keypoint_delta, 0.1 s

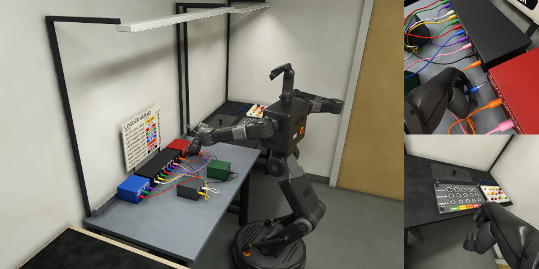R 594 928 2333, -16 99 -7, -38 0 92, 17, tips 17 24 106, 17 69 108, 6 43 74, -10 40 66, -22 39 60. L -84 1082 1966, -15 89 43, 39 -34 85, 0, tips 18 -37 105, 18 -59 107, 6 -45 62, -10 -43 56, -22 -42 50. Base. Camera 1947, 0 43 90, 100 1 0

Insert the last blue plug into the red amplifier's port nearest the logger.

R500500500502500496498500504t500500500i500500500m500500499r500500500l500500500 L500513500498502496501499504t503481488i505520487m500500500r500500500l500500500 B500500500
